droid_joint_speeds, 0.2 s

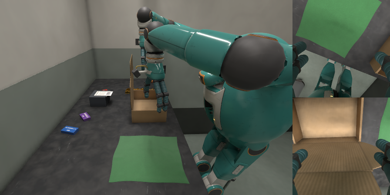R joints 106 57 -71 95 -73 98 152, 458 -135 312, 0 0 -100, -2 100 0, 108, tips 0 -64 146, 12 62 147, -12 62 147. L joints 93 60 -65 107 -80 96 0, 432 160 243, 0 0 -100, 39 -92 0, 109, tips 0 64 146, 12 -62 147, -12 -62 147. Torso joints 481. Base. Camera 483 679 495, -4 -91 -42, -100 4 1

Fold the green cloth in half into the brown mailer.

[0.00, -0.60, -0.08, -0.16, -0.16, -0.17, 0.10, 0.26, 0.000, 0.021, 0.002, 0.000, -0.041, 0.002, 0.000, -0.041, 0.002, -0.37, 0.31, -0.12, 0.07, -0.24, -0.30, 0.89, 0.27, 0.000, -0.020, 0.002, 0.000, 0.039, 0.002, 0.000, 0.039, 0.002, 0.000, 0.000, 0.002, 0.00]
